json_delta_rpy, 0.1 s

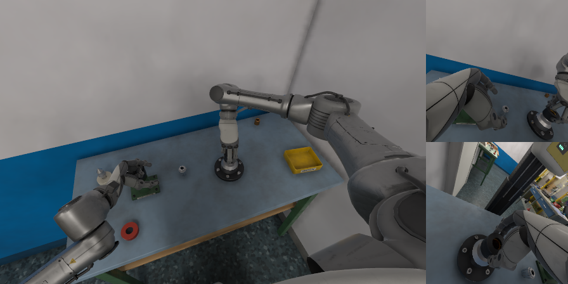R 576 -262 109, 0 1 -100, -94 34 0, 47, tips 13 19 134, 26 82 135, 7 83 136, -11 47 60. L 531 41 192, 15 -79 -59, -98 -18 -1, 37, tips 13 -14 134, 16 -88 135, 7 -47 80, -11 -43 71. Base. Head -20 48. Camera 130 -26 739, 63 -23 -75, -34 -94 0

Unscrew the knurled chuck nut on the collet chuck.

{"right": {"rotation": {"roll": 0.1, "pitch": 0.1, "yaw": 1.8}, "grip": 0.44, "thumb": {"thumb_x": 0.0, "thumb_y": -4.6, "thumb_z": 0.5}, "index": {"index_x": 0.0, "index_y": 3.0, "index_z": 0.0}, "middle": {"middle_x": 0.0, "middle_y": 3.1, "middle_z": 0.5}}}
